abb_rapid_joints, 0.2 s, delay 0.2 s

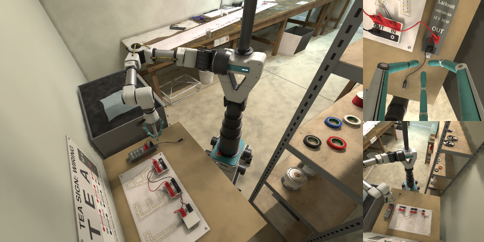R joints 119 70 -120 111 -87 80 -10, 457 -319 96, 5 -2 -100, -65 -76 -2, 26, tips 0 -20 200, 17 10 199, -17 10 199. Torso joints 319. Base. Camera 860 178 835, -56 -42 -72, -50 86 -11
MoveAbsJ [118.9,70.1,-119.8,111.3,-86.9,80.2,-10.1], vmax, fine, tool0;
g_MoveTo 26.1;
Set_thumb [0.0,-19.6,199.8];
Set_index [16.6,10.0,199.4];
Set_middle [-16.8,9.7,199.2];
Set_torso [319.5];
Set_base [0.0,0.0,0.0];

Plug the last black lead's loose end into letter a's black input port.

MoveAbsJ [117.8,66.4,-123.0,125.6,-89.1,75.8,-5.9], vmax, fine, tool0;
g_MoveTo 26.0;
Set_index [16.2,10.0,199.3];
Set_middle [-16.7,9.8,199.3];
Set_torso [314.5];
Set_base [-0.2,-0.1,0.0];
